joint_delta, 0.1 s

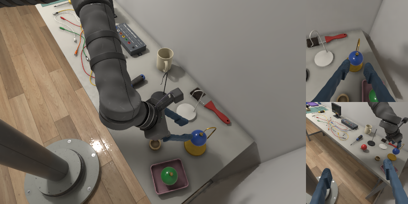R joints 24 44 18 130 -112 124 -84, 375 -227 346, 18 83 -53, 96 -2 29, 124. L joints 103 11 -117 82 -145 80 -102, 732 63 192, 69 19 -70, 28 -96 1, 34. Camera 639 -163 688, -3 53 -85, 99 13 5

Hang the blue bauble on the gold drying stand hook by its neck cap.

done
